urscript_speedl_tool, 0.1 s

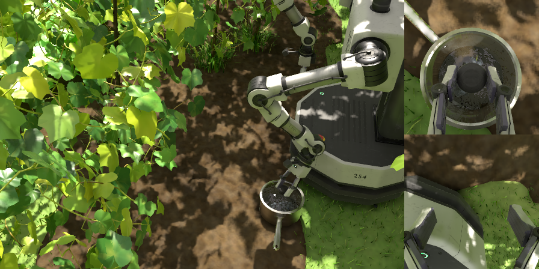R 470 1341 1865, 0 100 -1, 26 1 97, 96. L 326 1462 1279, -49 82 -31, -54 0 84, 39. Camera 1603, 0 67 74, 100 0 0

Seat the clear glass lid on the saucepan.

speedl(in_tool([0.000, 0.000, 0.000, 0.00, 0.00, 0.00]), a=5) # right
rq_move(0) # right
speedl(in_tool([-0.003, 0.000, 0.004, -0.01, -0.02, 0.00]), a=5) # left
rq_move(70) # left
